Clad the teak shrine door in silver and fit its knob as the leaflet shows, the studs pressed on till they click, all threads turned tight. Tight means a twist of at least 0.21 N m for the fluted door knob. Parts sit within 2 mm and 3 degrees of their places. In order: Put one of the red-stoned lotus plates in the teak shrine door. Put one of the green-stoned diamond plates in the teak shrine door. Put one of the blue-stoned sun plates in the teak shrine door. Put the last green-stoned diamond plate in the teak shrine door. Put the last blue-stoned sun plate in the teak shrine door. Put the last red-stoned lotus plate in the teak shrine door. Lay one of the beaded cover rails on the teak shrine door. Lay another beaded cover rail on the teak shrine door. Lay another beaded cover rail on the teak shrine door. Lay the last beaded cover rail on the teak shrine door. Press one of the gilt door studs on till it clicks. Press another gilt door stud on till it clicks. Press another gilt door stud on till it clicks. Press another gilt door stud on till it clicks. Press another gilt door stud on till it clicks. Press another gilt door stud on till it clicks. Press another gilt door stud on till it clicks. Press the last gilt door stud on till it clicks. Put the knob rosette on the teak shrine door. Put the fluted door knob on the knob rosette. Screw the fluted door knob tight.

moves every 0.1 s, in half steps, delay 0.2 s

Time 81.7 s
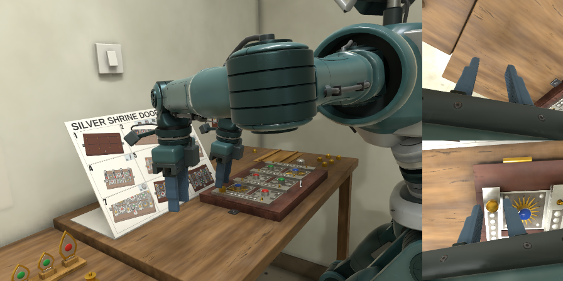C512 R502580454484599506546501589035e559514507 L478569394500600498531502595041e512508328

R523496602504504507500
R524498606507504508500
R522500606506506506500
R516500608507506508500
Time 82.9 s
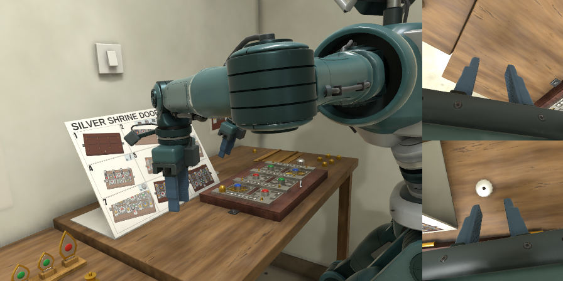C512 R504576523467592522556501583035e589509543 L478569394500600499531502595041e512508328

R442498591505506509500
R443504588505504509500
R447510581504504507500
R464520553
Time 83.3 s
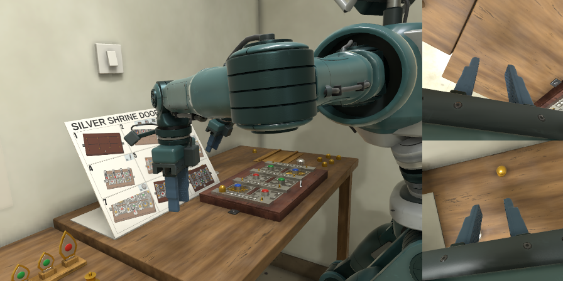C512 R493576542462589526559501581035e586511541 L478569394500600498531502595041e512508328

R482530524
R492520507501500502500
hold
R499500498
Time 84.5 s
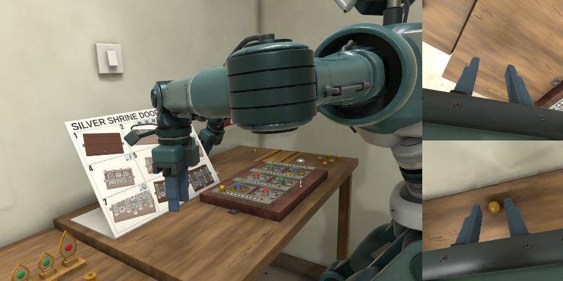C512 R485588555460587529561501579035e580519536 L478569394500600498531502595041e512508328

R501512502
hold
hold
R500500500500500500465
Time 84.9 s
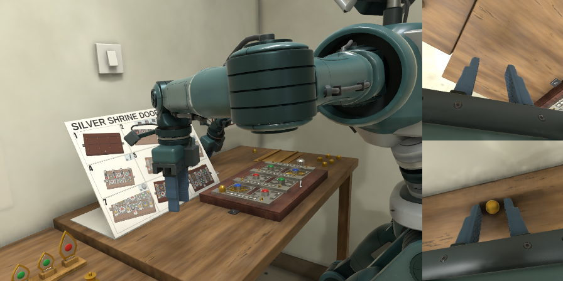C512 R485593555460587530561501579035e579522534 L478569394500600498531502595041e512508328

hold
hold
hold
hold
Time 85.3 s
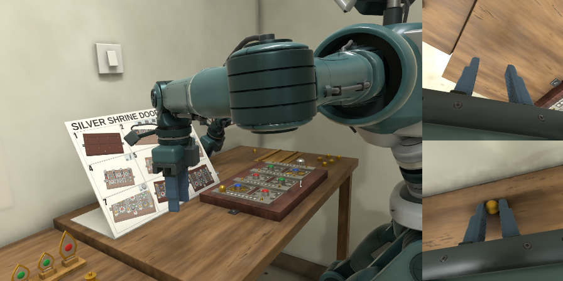C512 R485593555460587530561501579019e579522534 L478569394500600498531502595041e512508328

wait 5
R500488500
R500468500
R505442494
R512420486
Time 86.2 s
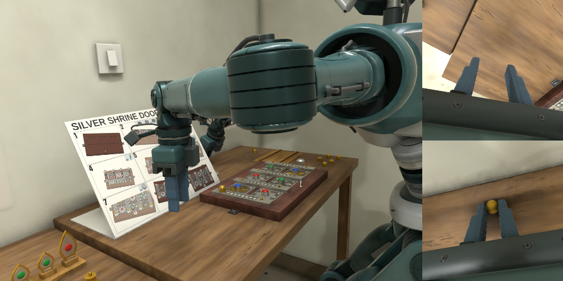C512 R485591555460587530561501579019e580520535 L478569394500600498531502595041e512508328

R524424470
R538454447
R549482428
R553496415
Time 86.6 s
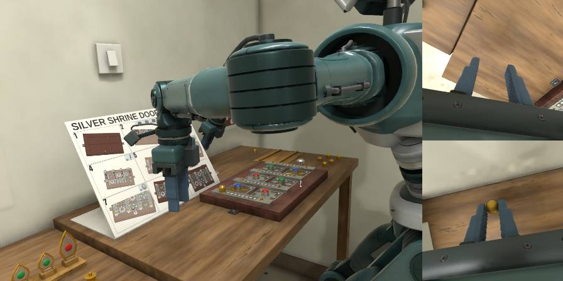C512 R489575549459586530561501580019e585511541 L478569394500600499531502595041e512508328

R551500407
R545502402
R540504400
R538502398
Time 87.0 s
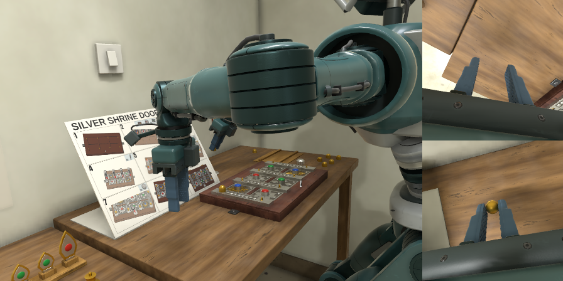C512 R499574532459587529560501580019e589509544 L478569394500600498531502595041e512508328

R537502397
R535502397
R534502398
R534500398
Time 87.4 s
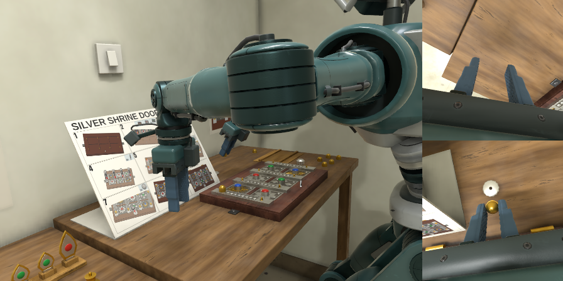C512 R507574510460587529561501580019e585509541 L478569394500600498531502595041e512508328

R532504400500500500500
R530508401
R526516421
R515528454
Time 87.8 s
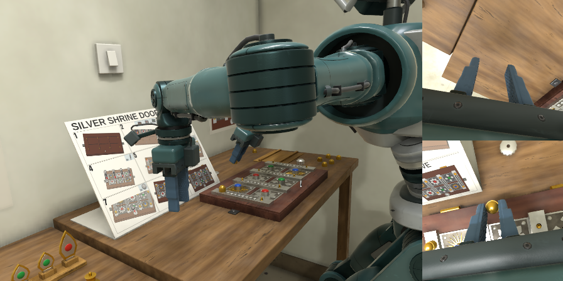C512 R515574487460587529561501579019e576510533 L478569394500600498531502595041e512508328

R506526479
R500512494
hold
hold
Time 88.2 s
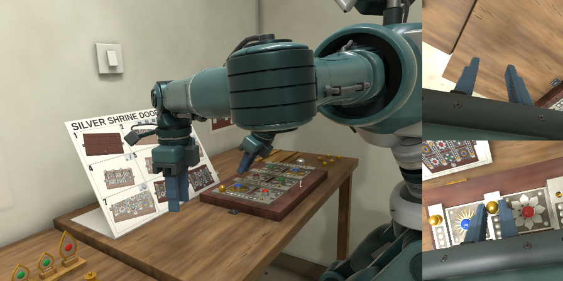C512 R519579475461587529561501579019e570514526 L478569394500600498531502595041e512508328

R501506502
R501514502
R501516502
R500516500
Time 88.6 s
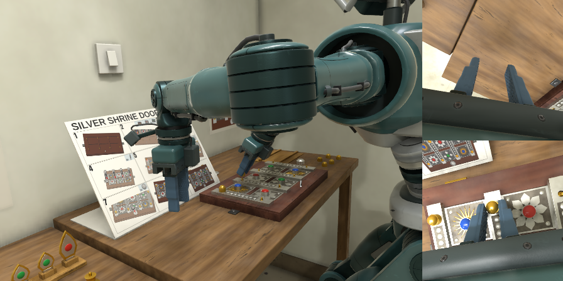C512 R519580475461587529561501580019e570514526 L478569394500600498531502595041e512508328

R500516500
R500520500
R500518500
R500522500
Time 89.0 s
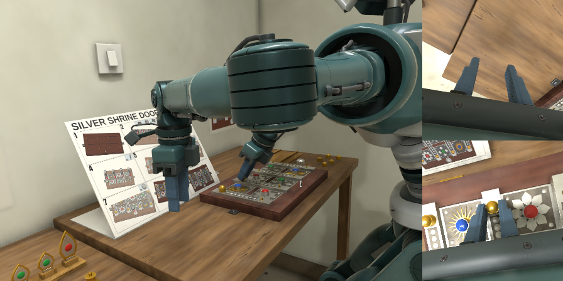C512 R519583475460587529561501579019e570516526 L478569394500600499531502595041e512508328

hold
R499518502
R499508502
R499498502
